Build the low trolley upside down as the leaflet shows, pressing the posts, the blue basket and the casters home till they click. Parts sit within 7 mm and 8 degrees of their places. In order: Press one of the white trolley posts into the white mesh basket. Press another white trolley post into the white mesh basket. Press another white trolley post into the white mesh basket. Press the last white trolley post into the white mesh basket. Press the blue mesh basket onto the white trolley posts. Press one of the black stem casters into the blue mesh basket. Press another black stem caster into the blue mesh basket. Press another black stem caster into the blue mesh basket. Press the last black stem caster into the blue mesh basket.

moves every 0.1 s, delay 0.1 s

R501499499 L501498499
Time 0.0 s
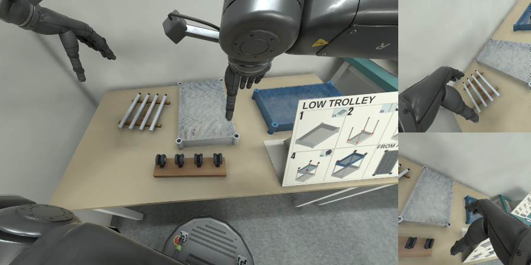C553 R514561319500600500533500595096t515488623i521606624m504606625r487607622l472604602e582515272 L421551349500600500467500406096t515512623i521394624m504394625r487393622l472396602e366536272 E519545

hold
Li501500500r500511501l500502501
Li502500500m501500500r500542494l502524507
Lm502500500r502564467l506554496
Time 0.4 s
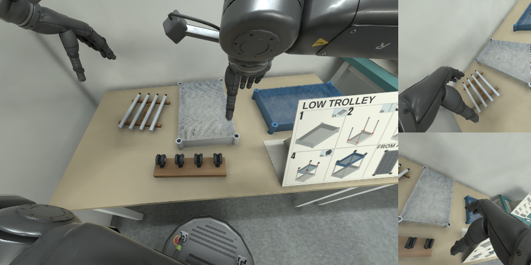C553 R514561319500600500533500595096t515488623i521606624m504606625r487607622l472604602e582515272 L421551349500600500467500406096t515512623i522395624m504394625r487408622l472402605e366536272 E519545

Li502500500r503552448l507562468
Lr502524454l504539454
Lr501504475l502512462
hold
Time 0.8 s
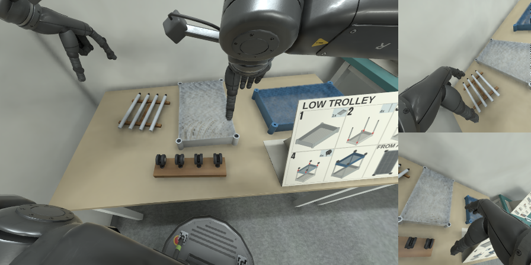C553 R514561319500600500533500594096t515488623i521606624m504606625r487607622l472604602e582515272 L421551349500600500467500406096t515512623i524395624m506394625r490460571l478462570e366536272 E519545

Lr500500498
Lr500500498l500500498
Ri501500500r500489501l500498501
Ri502500500m501500500r500458494l502476507
Rm502500500r502436467l506446496
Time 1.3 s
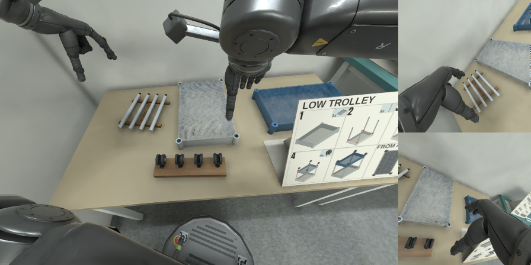C553 R514561319500600500533500594096t515488623i522605624m504606625r487600622l472603603e582515272 L421551349500600500467500406096t515512623i524395624m506394625r490460566l478461560e366536272 E519545

Rm502500500r503448447l507438468
Ri501500500r502475456l504461454
Rl502488462
hold
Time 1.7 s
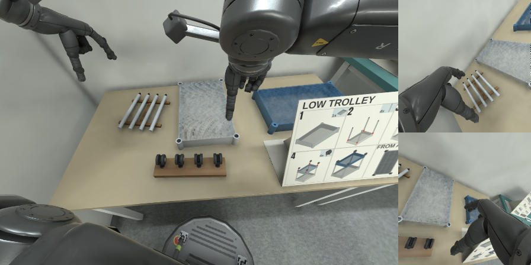C553 R514561319500600500533500594096t515488623i524605624m506606625r490540571l478539565e582515272 L421551349500600500467500406096t515512623i524395624m506394625r490460566l478461560e366536272 E519545

Rr500501495l501500494
R500497498l500500498 L500497498
R500491497e498494499 L500491497e499492497
R500483497501500500500e497487497 L500483497501500500500e499480493
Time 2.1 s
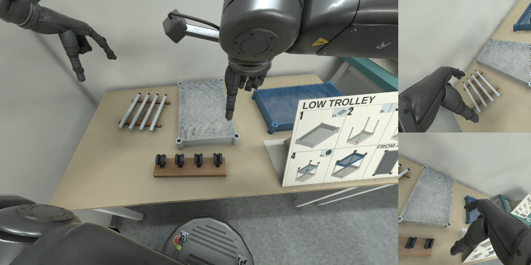C553 R514561319500600499533500594096t515488623i524605624m506606625r490540567l479539560e582515272 L421551349500600500467500406096t515512623i524395624m506394625r490460566l478461560e366535272 E519545

R500477497e497480494 L500476497e499467490
R501473497e497477493 L501473497e500461490
R501469498e496475493 L501469498e501457490
R501470499e496475493 L501470499e501459491
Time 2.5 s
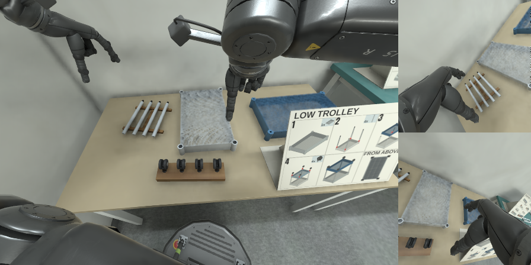C551 R516561324500600500533500594096t515488623i524605624m506606625r490540567l478539560e583517275 L423551354500600500467501406096t515512623i524395624m506394625r490460566l478461560e369531275 E519545

R501474500e496476494 L501473500e501464493
R501476500e496477494 L501476500e501468494
R501480500e497479495 L501479500e500473495
R501479499e497480496 L501479499e500473495
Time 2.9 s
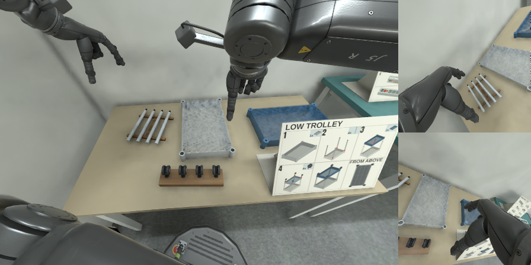C549 R518561329500600500533500594096t515488623i524605624m506606625r490540567l478539560e584518277 L425552359500600500467500406096t515512623i524395624m506394625r490460566l478461560e371527277 E519545

R501480499e497480496 L501479499e500474496
R501479499e497480496 L501479499e500474496
R501481499e497480497 L501480500e500476497
R501480500e497480497 L501479500e500475498
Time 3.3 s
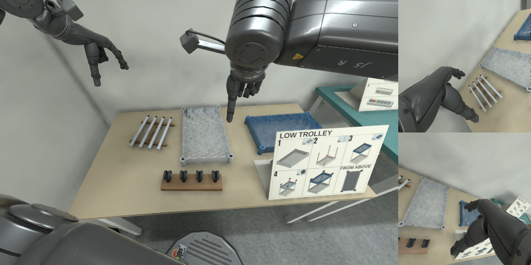C547 R519563332500600500533500594096t515488623i524605624m506606625r490540567l478539560e585519279 L426553363500600500466500406096t515512623i524395624m506394625r490460566l478461560e373525280 E519545

R501478500e497479497 L501477500e500474498
R501477500e498478498 L501477499e501473498
R501477499e498478498 L502477500e501473498
R501478500e498478498 L502478500e501474499
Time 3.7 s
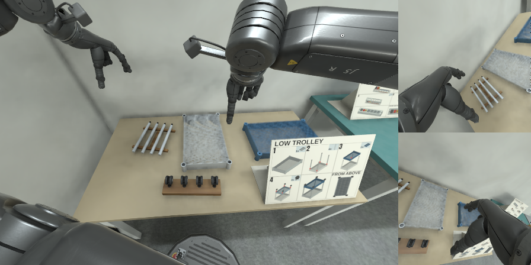C546 R520564336500600500534500594096t515488623i524605624m506606625r490540567l478539560e585521280 L428554366500600500466500406096t515512623i524395624m506394625r490460566l478461560e374524282 E519545

R501480500e498480499 L501480500e500476499
R501485500e499482500 L501484500e499480500
R501492499
L501497499
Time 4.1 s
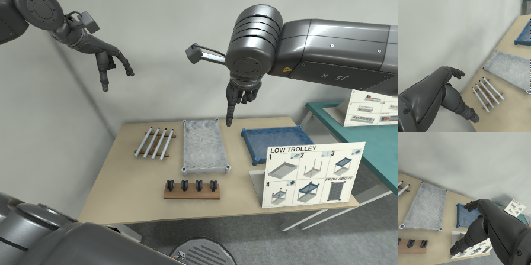C545 R521566338500600500534500594096t515488623i524605624m506606625r490540567l478539560e586523281 L428557368500600500466500406096t515512623i524395624m506394625r490460566l478461560e375525283 E519545

R502500499499500500500
hold
hold
hold
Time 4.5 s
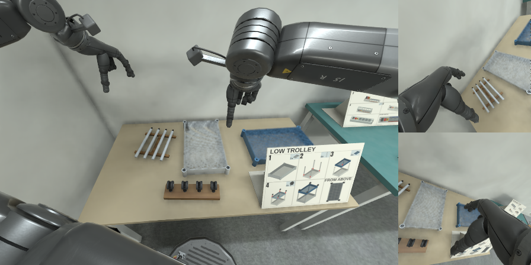C545 R521567338500600499534501594096t515488623i524605624m506606625r490540567l478539560e586522281 L428557368500600500466500406096t515512623i524395624m506394625r490460566l478461560e375525283 E519545

B501499498
B509496489
B523491473
B536484456
B545479444
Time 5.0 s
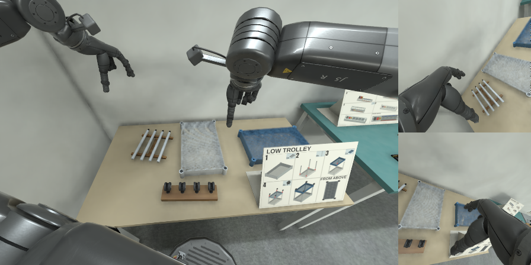C545 R522566338501600500534500594096t515488623i524605624m506606625r490540567l478539560e588522284 L429556368501600501466502406096t515512623i524395624m506394625r490460566l478461560e377525286 E519545

B548478440
B546480444
R497497495 L498497496500500500500 B536484455
L495496492 B523489471
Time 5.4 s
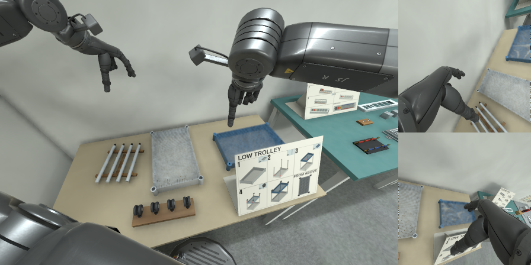C546 R521567337499600499534501594096t515488623i524605624m506606625r490540567l478539560e586522279 L428557367500600500466500406096t515512623i524395624m506394625r490460566l478461560e375524284 E519545

hold
hold
hold
hold
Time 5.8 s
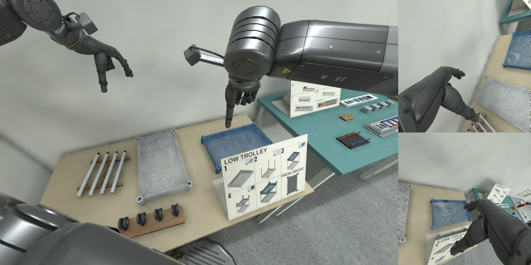C545 R520566336500600500533500594096t515488623i524605624m506606625r490540567l478539560e585522281 L428556367500600500466500406096t515512623i524395624m506394625r490460566l478461560e374525283 E519545

hold
hold
hold
hold
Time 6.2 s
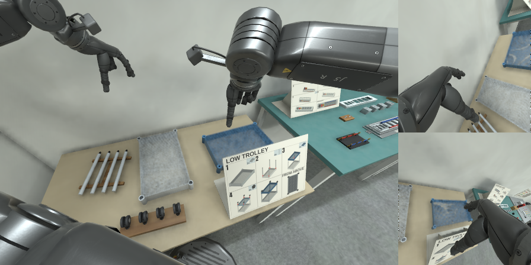C545 R521567337500600499534501594096t515488623i524605624m506606625r490540567l478539560e586522281 L429557368500600500466500406096t515512623i524395624m506394625r490460566l478461560e375524283 E519545

hold
hold
hold
Rt500504501i500493501m500496500 L497511497500494500500t500496501i500507501m500504500
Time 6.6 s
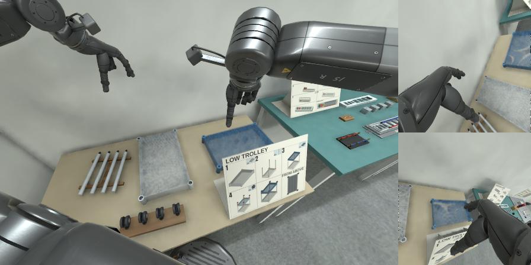C545 R521566338500600499534500594096t515488623i524605624m506606625r490540567l478539560e586522282 L428557368500600500466500406096t515512623i524395624m506394625r490460566l478461560e375524284 E519545

Rt500509501i500488501m500491500 L492524495500486500500t500491501i500512501m500509500
Rt500511501i500486501m500488500 L485540492500478500500t500489501i500514501m500512500
Rt500513500i500488500m500488500 L481548490500473500500t500487500i500512500m500512500
Rt500512500i500489500m500488500 L480553489500471500500t500488500i500511500m500512500
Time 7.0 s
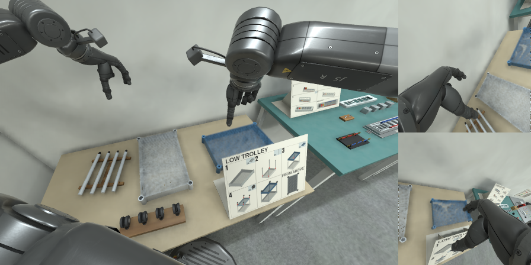C545 R521566338500600499534501594081t515498624i524592626m506596625r490540567l478539560e586522281 L424568366500600500486500401082t515502624i524408626m506404625r490460566l478461560e370534281 E519545

Rt500513500i500489500m500488500 L481553490500470501500t500487500i500511500m500512500e493520495
Rt500514500i500489500m500488500 L481554490500470501500t500486500i500511500m500512500e497504495
Rt500505500i500495500m500489500 L480554489500470501500t500488500i500512500m500512500e499501498
Rt500504500i500496500m500495500 L480554489500470501500t500490500i500505500m500512500e499509504
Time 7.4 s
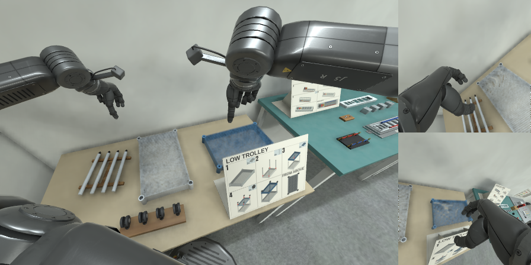C545 R521566337500600499534500594055t515511624i524580626m506583625r490540567l478539560e586522281 L417586363500600500521500402055t515489624i524420626m506417625r490460566l478461560e369539280 E519545

Rt500503500m500497500 L479555490500469500500t500492500i500506500m500505500
L479555490500469500500t500498500m500505500
Rt500505499i500497499m500496499r500500499l501500499 L479555490500469500500t500497500
Rt500501500i500500499m500499500l501500500 L480554490500470501500i500503499m500503499l501500499
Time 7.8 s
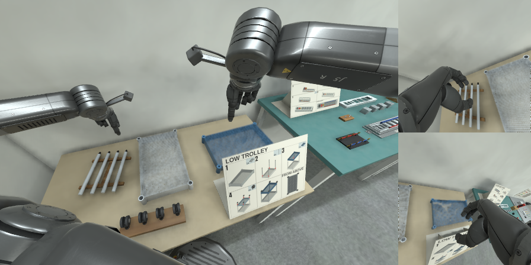C545 R521566338500600499534500594045t515517624i524576626m506577625r490540567l478539560e586522281 L408611359501600500562500422035t515479624i524429626m506428625r490460566l478461560e369549284 E519545

Ri500501500 L480554489500470501500t501490498i499506498m500506498r500499498l501500498
L480554489500470501500t500499500i500501500m500501500r500499500l501500500
L479554489500470500500i500498501
L479554489500470500500r500500501l500500501
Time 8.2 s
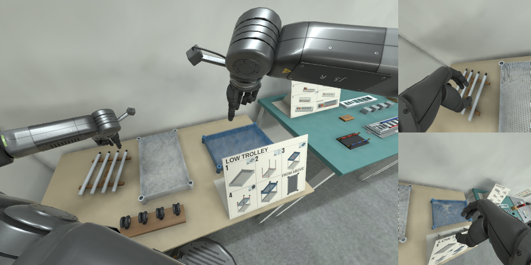C545 R521566337500600499534500594044t515517624i524577625m506576625r490540566l479539560e586522281 L401630356500600500586500448025t516473623i523433624m506432624r490460565l479461559e370563286 E519545

L479553490500470501500
L481552490500471501500
L482550490500472501500
L486538492500479500500
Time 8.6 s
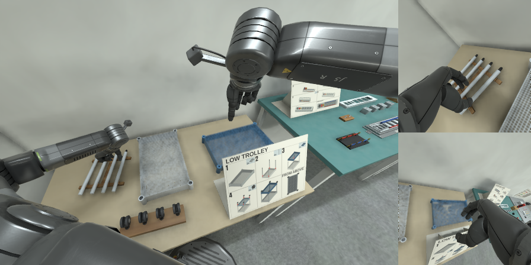C545 R521566337500600499534500594044t515517624i524577625m506576625r490540566l479539560e586522281 L391654352500600500600500491032t515477624i524430626m506430625r490460566l479461560e376584286 E519545

L490525495500485500500
L495512497501492500500
L498505498
L500501499500499501500
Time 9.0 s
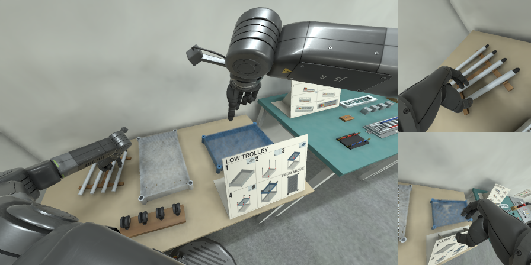C545 R521566337500600499534500594044t515517624i524577625m506576625r490540566l479539560e586522281 L388663350500600500600499509032t515477624i524430626m506430625r490460566l479461560e378589286 E519545

hold
hold
hold
hold
hold
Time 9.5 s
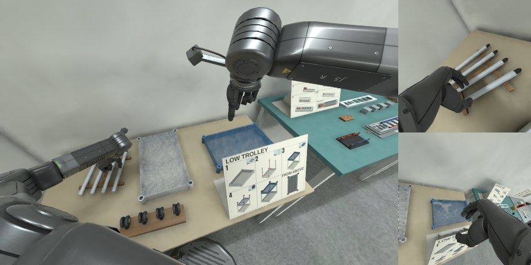C545 R521566338500600499534500594044t515517624i524577625m506576625r490540566l479539560e586522281 L388664350500600500600500510032t515477624i524430626m506430625r490460566l479461560e378590287 E519545

R502499498 L501497499
R502498498
L501497499
hold
hold
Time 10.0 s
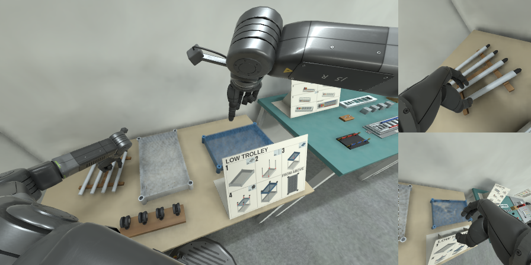C545 R521566337500600499534500594044t515517624i524577625m506576625r490540566l479539560e586522281 L388663350500600500600500510032t515477624i524430626m506430625r490460566l479461560e378590287 E519545

hold
L501513499t500498500i500502500m500501500
L501527499500500499500t500494499i500504499m500502499l500500499
L502533499t500497500i500503500m500502500l500501500
L501526499t500497500i500502500l500501500
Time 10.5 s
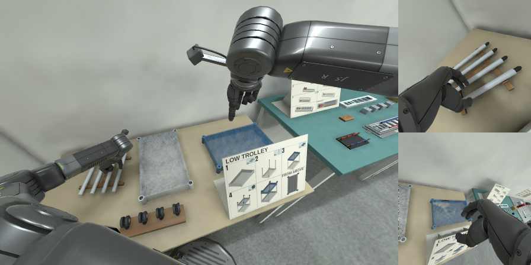C545 R521566337500600499534500594044t515517624i524577625m506576625r490540566l479539560e586522281 L388670350501600500600499510027t515473624i524432625m506432625r490460566l479461559e381594286 E519545

L501516499t500493498i500504499m500503499r500500498l500500499
L501508499t499500500i500501500m501500500r500501500l500499500
Lt500495499i500504499m500503499r500500499l500499499
Lt500503501i500499501m500500501r500500501l500500501
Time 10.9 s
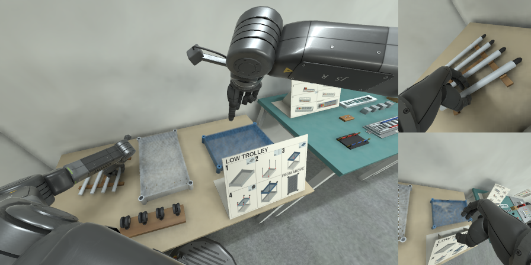C545 R521566337500600499534500594044t515517624i524577625m506576625r490540566l479539560e586522281 L388676350501600500600499510020t515469623i524435625m506434624r490460565l478461559e382597286 E519545

L500499499t500498500i500501500m500501500
Lt500503501i500498501m500500501
Li500499500
hold
Lt500498500i500504500m500502500l501500500
Lt500495500i500505500m500505500
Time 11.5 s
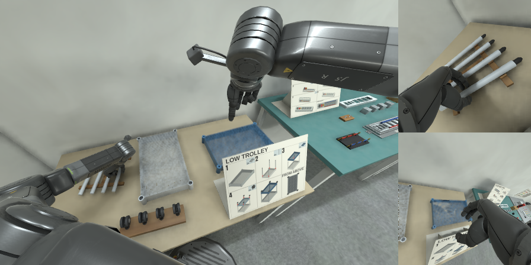C545 R521566337500600499534500594044t515517624i524577625m506576625r490540566l479539560e586522281 L388676350501600500600499510022t515471624i524435625m506434625r490460566l478461560e383597286 E519545

Li500505500m500505500
Lt500496500i500506500m500505500
Lt500501500i500501500m500505500
Lt500495499i499503499m500502499
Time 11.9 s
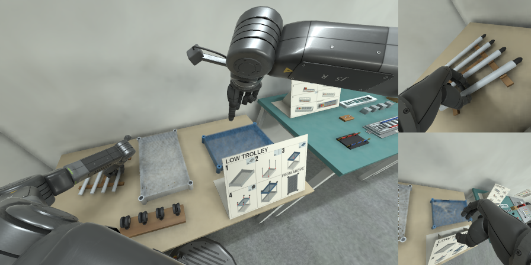C545 R521566337500600499534500594044t515517624i524577625m506576625r490540566l479539560e586522281 L388676350501600500600499510014t515469625i524440626m506439626r490460566l479461560e382597286 E519545

L501499500t501488496i499505497m500504497r500500498l500500498
Lt502481493i499508497m500506496r500500497
Lt502482494l501500497
Lm499508497r500500497
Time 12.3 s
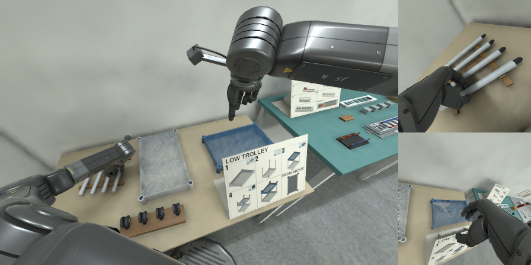C545 R521566337500600499534500594044t515517624i524577625m506576625r490540566l479539560e586522281 L388676350501600500600499510012t515466624i524440625m507439625r490460563l479461558e383597286 E519545

L500496499i498509497r500500497l501499497
L500483499
L502467500r500500497l500500498e487478501
L508455504501504495500r500500497l500500498e483470501
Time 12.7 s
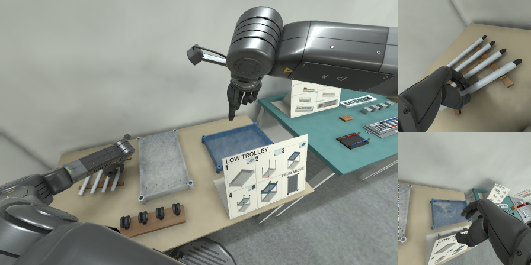C545 R521566337500600499534500594044t515517624i524577625m506576625r490540566l479539560e586522281 L388673350501600500600499510012t515466624i524440625m506440625r490460561l479460555e382596286 E519545

L516454507501508489500
L526460512501512482500r500499498l500499498
L533469516502515477500
L538475519503517474500
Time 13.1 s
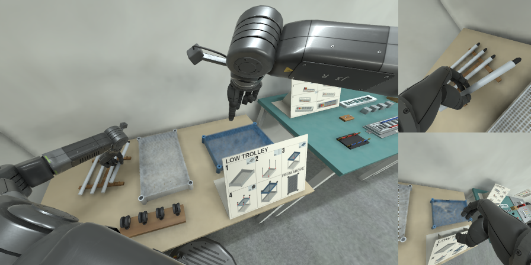C545 R521566337500600499534500594044t515517624i524577625m506576625r490540566l479539560e586522281 L397656354521598500598479496012t515466624i524440625m506440625r491459558l479460552e375583286 E519545

L539476521505517474500r499499499l500499499
L540475522508517474500
L540475523510516474500
L540475524513515475500t501484495r500499499
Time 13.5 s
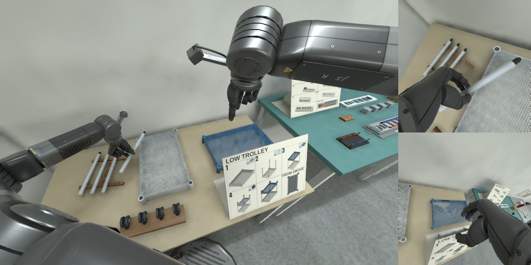C545 R521566337500600499534500594044t515517624i524577625m506576625r490540566l479539560e586522281 L412648361549587499584452475012t515466624i524440625m506440625r490459557l478459552e374580286 E519545

L541475525515513476500
L540475527518512477500
L539475528520511477500
L537477530522508479500
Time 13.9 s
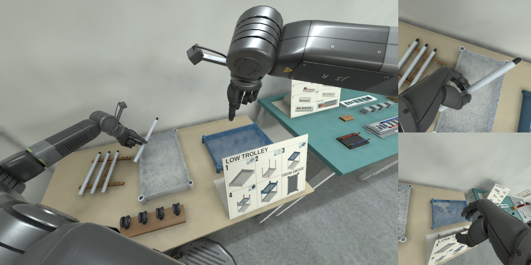C545 R521566337500600499534500594044t515517624i524577625m506576625r490540566l479539560e586522281 L430636373577564504556436447012t515466624i524440625m506440625r490458556l478458551e375584285 E519545

L536479532524505480500
L534484534526502482500
L532490536528499484500
L529496538529495487500
